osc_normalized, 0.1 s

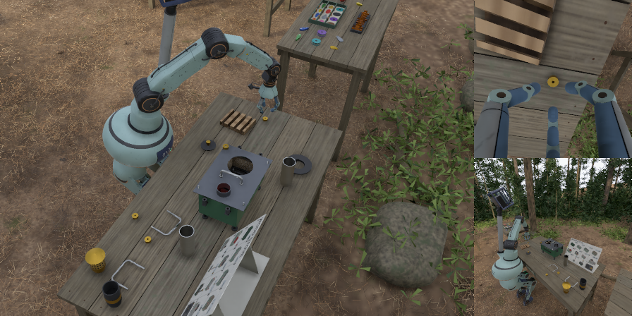R 377 411 82, 0 -1 -100, 33 94 -1, 46, tips 0 -31 146, 27 15 146, -27 16 147. Base. Camera 955 -1329 1575, -27 65 -71, 90 42 5

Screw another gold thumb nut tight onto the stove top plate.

[0.000, 0.001, -0.010, 0.000, 0.000, 0.000, 0.35, 0.000, 0.000, 0.000, 0.000, 0.000, 0.000, 0.000, 0.000, 0.000, 0.000, 0.000, 0.000]
